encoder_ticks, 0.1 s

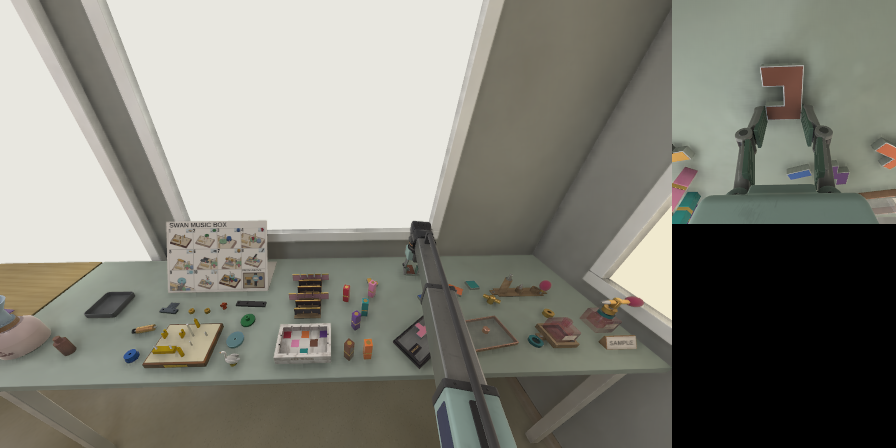R joints -24 92 226 211 0 -92 -6, 868 367 22, 0 0 -100, 51 -86 0, 43. Torso joints 526. Base. Camera 30 220 740, 71 48 -51, 56 -83 0
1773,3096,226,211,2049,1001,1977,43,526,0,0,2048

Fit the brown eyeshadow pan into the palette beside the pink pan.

1773,3099,226,211,2049,999,1977,38,526,0,0,2048
